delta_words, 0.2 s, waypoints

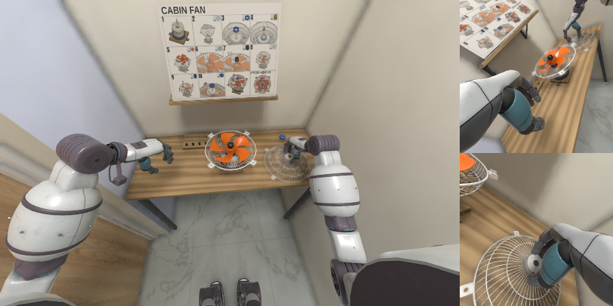R 331 664 514, 0 100 2, -8 -2 100, 45, tips 21 22 154, 34 88 155, 9 89 155. L -274 505 348, -2 99 14, -58 10 -81, 38, tips 21 -29 153, 34 -88 155, 9 -87 154. Base. Head -5 51. Camera 732, 0 78 63, 100 0 0

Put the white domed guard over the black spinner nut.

R down 2 tipaway 0 close 16t500507499i499502500m500500500 L right 0 open 1t500500500m500500501 B500500500 E500500
